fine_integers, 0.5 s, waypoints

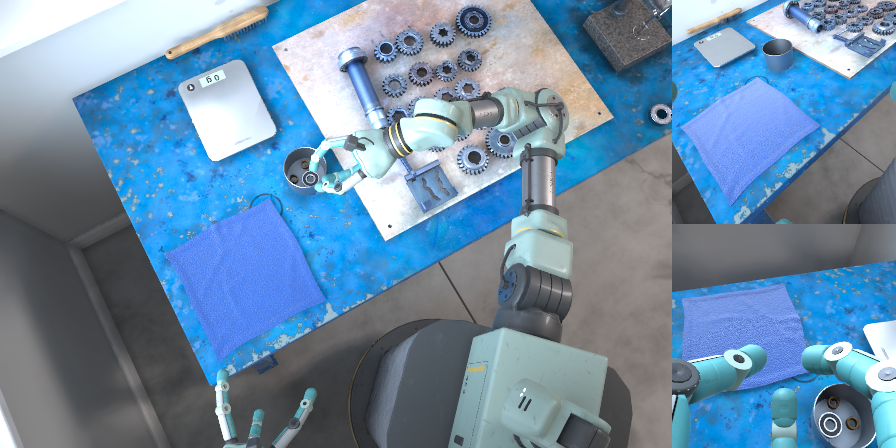R 458 -334 239, 72 45 -53, 24 -88 -42, 28, tips 0 -22 147, 19 11 146, -19 11 146. L 437 73 279, 12 -89 -44, -89 -29 34, 142, tips 0 82 147, 71 -41 147, -71 -41 147. Camera 336 17 1327, 6 -24 -97, -96 -28 1
45763,-33435,23855,-23808,-526,-11425,2790,0,-2195,14677,1887,1121,14617,-1887,1121,14616,43711,7306,27868,18471,-10627,8081,14210,0,8202,14656,7111,-4104,14652,-7110,-4105,14652

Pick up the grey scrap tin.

49772,-33760,19039,-23779,1994,-10992,2799,0,-2155,14639,1886,1136,14612,-1886,1135,14612,43704,7295,27879,18462,-10623,8090,14210,0,8202,14656,7111,-4105,14652,-7110,-4105,14652
